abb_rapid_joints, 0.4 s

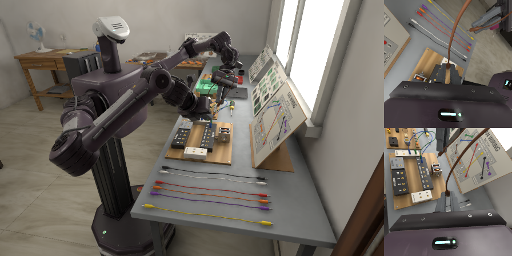R joints 93 49 -61 110 -70 15 66, 500 -33 268, 27 69 -67, 94 -4 33, 10. L joints 127 52 -105 96 -67 49 -80, 498 134 265, 0 -62 -78, -77 -50 39, 10. Torso joints 599. Base. Camera 742 -743 657, -34 79 -50, 92 39 -1
T_ROB_R: MoveAbsJ [92.7,48.6,-60.8,110.2,-69.7,15.2,65.8], vmax, fine, tool0;
T_ROB_R: g_MoveTo 9.8;
T_ROB_L: MoveAbsJ [127.4,52.2,-104.8,96.3,-67.3,49.2,-79.7], vmax, fine, tool0;
T_ROB_L: g_MoveTo 9.9;
Set_torso [598.6];
Set_base [0.0,0.0,0.0];

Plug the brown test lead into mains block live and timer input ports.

T_ROB_R: MoveAbsJ [88.8,44.3,-56.9,112.8,-69.4,14.7,95.1], vmax, fine, tool0;
T_ROB_R: g_MoveTo 0.0;
T_ROB_L: MoveAbsJ [130.8,48.0,-110.0,92.5,-66.4,50.7,-99.3], vmax, fine, tool0;
T_ROB_L: g_MoveTo 0.0;
